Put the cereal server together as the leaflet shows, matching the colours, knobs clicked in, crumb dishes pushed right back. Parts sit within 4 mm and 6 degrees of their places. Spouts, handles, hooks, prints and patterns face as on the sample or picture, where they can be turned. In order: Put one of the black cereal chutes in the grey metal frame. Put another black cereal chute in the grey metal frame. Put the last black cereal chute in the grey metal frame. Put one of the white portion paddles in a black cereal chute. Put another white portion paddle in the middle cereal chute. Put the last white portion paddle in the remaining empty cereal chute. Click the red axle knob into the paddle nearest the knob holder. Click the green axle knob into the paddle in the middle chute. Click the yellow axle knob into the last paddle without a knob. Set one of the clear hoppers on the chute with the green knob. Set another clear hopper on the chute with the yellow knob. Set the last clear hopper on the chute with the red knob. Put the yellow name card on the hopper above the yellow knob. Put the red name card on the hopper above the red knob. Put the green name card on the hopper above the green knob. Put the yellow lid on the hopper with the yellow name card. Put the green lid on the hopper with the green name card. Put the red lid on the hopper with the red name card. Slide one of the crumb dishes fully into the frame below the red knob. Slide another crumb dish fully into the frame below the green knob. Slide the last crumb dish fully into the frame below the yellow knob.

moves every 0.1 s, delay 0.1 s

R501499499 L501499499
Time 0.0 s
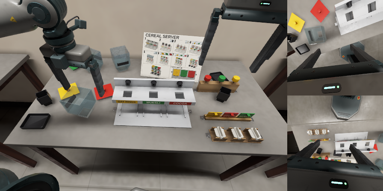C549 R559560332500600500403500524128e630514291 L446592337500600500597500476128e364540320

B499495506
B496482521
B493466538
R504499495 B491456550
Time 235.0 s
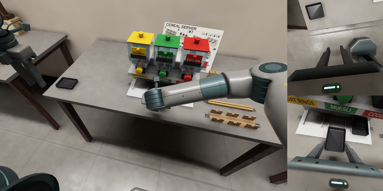C549 R520649370514580558597500477083e590567321 L389601355501600500597499477043e343548285

hold
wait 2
R501502504501501500500
R503505509
R504506515
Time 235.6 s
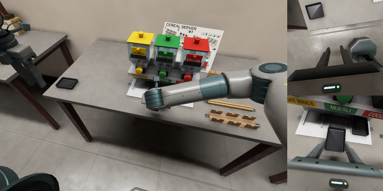C549 R520650371515580559597500476083e589567321 L389601355501600500597499477043e343548285

R505504519501500500500
R507501526e498497501
R509499533
R510498537
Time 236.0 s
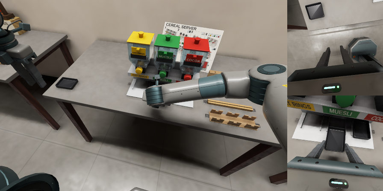C549 R521651377515579559597500476083e589568321 L389601355501600500597499477043e343548285

R510499538
R509499533
R508499526
R506499519
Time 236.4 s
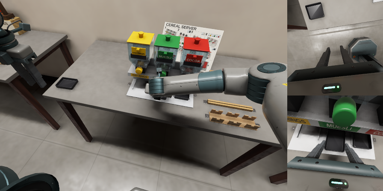C549 R525651390515579559597500476083e589567321 L389601355501600500597499477043e343548285

R505499515
R504499512
R503499510e494500502
R502499507e494499502
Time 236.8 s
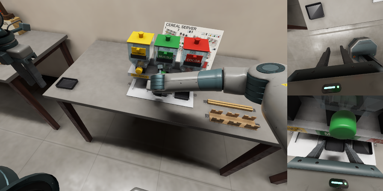C549 R526651395515579559597500476083e588567321 L389601355501600500597499477043e343548285

R501499503
hold
R501499502502501500500
hold
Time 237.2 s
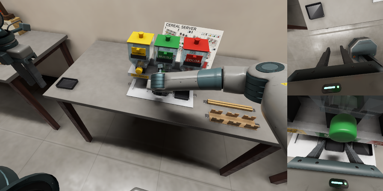C549 R526652396515580559597500476083e588567322 L389601355501600500597499477043e343548285

hold
hold
R501499499500500500500
hold
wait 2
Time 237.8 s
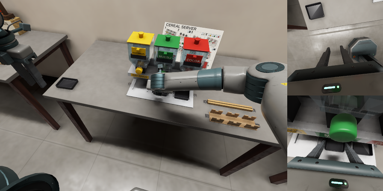C549 R526652395515580559597500476083e588567322 L389601355501600500597499477043e343548285

hold
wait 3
R501499499500500500517
hold
hold
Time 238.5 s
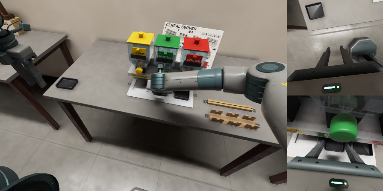C549 R526652395515580559597499476100e588567321 L389601355501600500597499477043e343548285

hold
R500496497 L501500501500498501500
R498488493501501500500 L500505508501493503500
R498478486 L498513518502485506500
R499470478 L496522531504475510500
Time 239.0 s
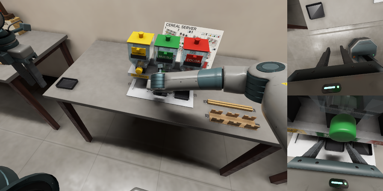C549 R525650394515580559597500476100e588565322 L389602356499600500598501481043e343548287

R505467469498500501500 L495529542506466513500
R520470457494500502500e534475491 L495534549508461515500
R537475447489500503500e548474484 L495537553511458515540
R552479443486500503500e560475476 L494537554513457515540
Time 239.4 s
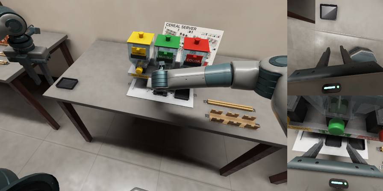C549 R528640384514581557597500476100e598558319 L388612369485599502597515518046e350547300

R562482444484500504500e568475468 L494537554516458515540
R570486449483500504500 L494536554518458515526
R576490457482501504500 L494537554520459515500e539512551
R580495466482501504500 L494536555522460515500e544515550
